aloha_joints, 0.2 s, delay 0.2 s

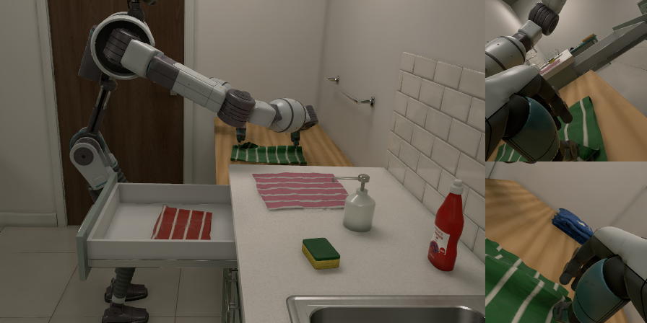R joints 83 27 -78 63 121 -44 -72, 842 14 866, 11 32 -94, 17 93 34, 30, tips 22 34 153, 30 84 155, 6 85 154. L joints 63 51 -64 95 128 -58 -85, 582 107 864, -8 -47 -88, 14 87 -47, 30, tips 22 -34 153, 29 -84 155, 6 -83 154. Torso joints 509. Base. Camera 95 -2014 1503, 22 92 -33, 98 -22 5
[1.100, 0.890, -1.125, 1.661, 2.236, -1.016, -1.492, 0.25, 0.022, -0.034, 0.153, 0.029, -0.084, 0.155, 0.006, -0.083, 0.154, 1.447, 0.465, -1.358, 1.102, 2.118, -0.768, -1.253, 0.25, 0.022, 0.034, 0.153, 0.030, 0.084, 0.155, 0.006, 0.085, 0.154, 0.509, 0.000, 0.000, 0.000]

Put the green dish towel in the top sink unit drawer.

[1.099, 0.896, -1.119, 1.659, 2.241, -1.026, -1.495, 0.38, 0.022, -0.025, 0.154, 0.029, -0.090, 0.155, 0.006, -0.091, 0.155, 1.448, 0.471, -1.356, 1.109, 2.116, -0.770, -1.250, 0.38, 0.022, 0.026, 0.154, 0.030, 0.090, 0.155, 0.006, 0.090, 0.155, 0.509, 0.000, 0.000, 0.000]
